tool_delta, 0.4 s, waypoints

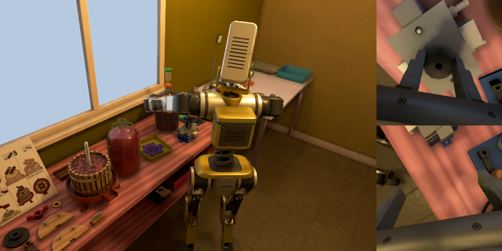R 215 819 1605, -37 90 -24, -55 0 83, 103. L 62 903 1506, -7 100 -1, -14 0 99, 38. Base. Camera 999, 3 52 86, 100 -7 0

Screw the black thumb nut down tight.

R500500500 L499501500493500595463 B500500500
